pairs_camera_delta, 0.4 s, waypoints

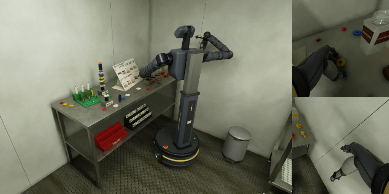R 653 -543 2020, -2 89 46, 13 -45 88, 96, tips 15 -12 123, 21 106 124, 4 106 125, -13 107 122, -28 104 102. L 38 -273 2313, 23 67 71, 79 29 -54, 15, tips 18 -25 107, 17 -66 108, 6 -44 70, -10 -40 62, -21 -40 55. Base. Camera 1613, 2 -89 -46

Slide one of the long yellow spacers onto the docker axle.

R: position x=+0 y=+0 z=+0 thumb thumb_x=+0 thumb_y=+0 thumb_z=+0 | L: position x=+0 y=+0 z=+0 grip=-15 thumb thumb_x=+0 thumb_y=-17 thumb_z=-8 index index_x=+4 index_y=+18 index_z=-10 middle middle_x=+0 middle_y=+0 middle_z=-5 ring ring_x=+0 ring_y=-1 ring_z=-4 little little_x=+0 little_y=+0 little_z=-2 | base forward=+0 left=+0 turn_left=+0.0
